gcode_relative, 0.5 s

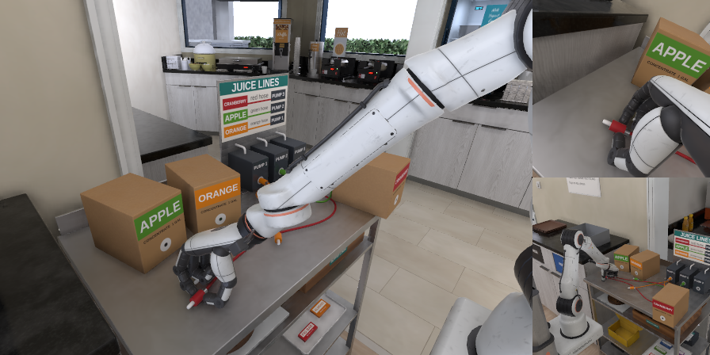R 577 283 -2, -3 26 -96, 97 24 4, 6, tips 25 46 154, 26 85 157, 9 62 105, -14 57 93, -30 56 84. Base. Camera 172 521 504, 62 -66 -44, -72 -69 2

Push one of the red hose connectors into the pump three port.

G91 G1 X0.0 Y0.0 Z0.0 A0.0 B0.0 C0.0 S0.0
M100 (thumb) 2.1 20.1 -10.1
M100 (index) 3.0 -17.5 -11.0
M100 (middle) 0.2 -0.3 -7.4
M100 (ring) -0.4 0.4 -6.0
M100 (little) 0.4 1.1 -5.3
